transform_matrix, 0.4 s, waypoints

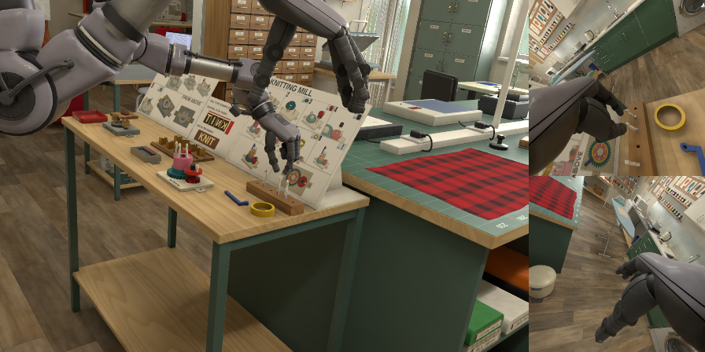R 429 -279 389, 1 0 -100, 100 -1 1, 96, tips 15 -12 123, 26 105 124, 5 106 125, -16 106 122, -40 102 103. L 523 311 97, 10 -7 -99, -79 60 -12, 5, tips 15 -32 124, 22 -60 125, 5 -43 74, -11 -40 66, -27 -37 59. Base. Camera 302 -865 496, 14 93 -33, 99 -12 9
right matrix: 0.005 1.000 0.011 0.429 1.000 -0.005 0.000 -0.279 0.000 0.011 -1.000 0.389; gripper: 0.096; thumb: 0.015 -0.012 0.123; index: 0.026 0.105 0.124; middle: 0.005 0.106 0.125; ring: -0.016 0.106 0.122; little: -0.040 0.102 0.103
left matrix: -0.601 -0.793 0.097 0.523 -0.799 0.598 -0.068 0.311 -0.004 -0.118 -0.993 0.097; gripper: 0.005; thumb: 0.015 -0.032 0.124; index: 0.022 -0.060 0.125; middle: 0.005 -0.043 0.074; ring: -0.011 -0.040 0.066; little: -0.027 -0.037 0.059
base: 0.000 0.000 0.000

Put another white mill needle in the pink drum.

left matrix: -0.601 -0.793 0.097 0.523 -0.799 0.597 -0.067 0.310 -0.004 -0.118 -0.993 0.078
